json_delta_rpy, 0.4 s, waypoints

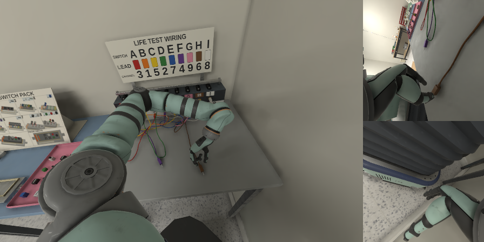R 57 -299 383, -21 -43 -88, 50 73 -47, 81, tips 13 -10 103, 18 89 104, 3 90 105. L 338 187 892, -21 -33 -92, 84 -54 0, 12, tips 13 -22 104, 13 -56 105, 5 -37 62. Base. Head 41 37. Camera 139 57 1346, 51 52 -68, 65 -76 -10

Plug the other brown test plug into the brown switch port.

{"right": {"position": {"x": -0.1, "y": 0.1, "z": -0.1}, "thumb": {"thumb_x": -0.1, "thumb_y": 0.1, "thumb_z": 0.0}, "index": {"index_x": 0.0, "index_y": -0.1, "index_z": 0.0}, "middle": {"middle_x": 0.0, "middle_y": -0.1, "middle_z": 0.0}}, "left": {"position": {"x": -3.2, "y": -1.9, "z": -30.1}, "rotation": {"roll": 0.1, "pitch": 0.2, "yaw": -0.4}, "thumb": {"thumb_x": -0.1, "thumb_y": -0.2, "thumb_z": 0.0}, "index": {"index_x": -0.1, "index_y": 0.4, "index_z": 0.0}, "middle": {"middle_x": -0.1, "middle_y": -0.1, "middle_z": 0.2}}, "base": {"forward": 0.1, "left": 0.1, "turn_left": 0.0}}
